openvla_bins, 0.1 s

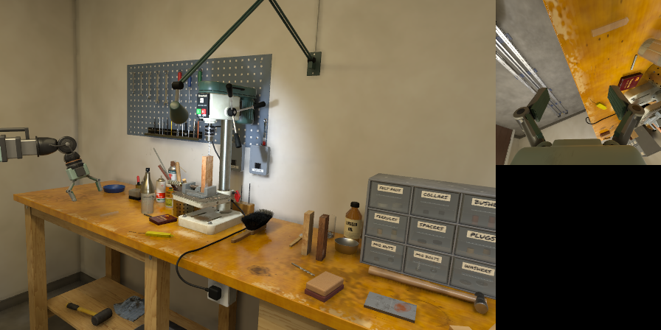R -675 132 1362, 31 94 16, 69 -34 63, 96. Base. Camera 1372, 5 -99 -14

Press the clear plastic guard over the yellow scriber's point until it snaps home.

130 127 137 123 155 136 255 128 128 128
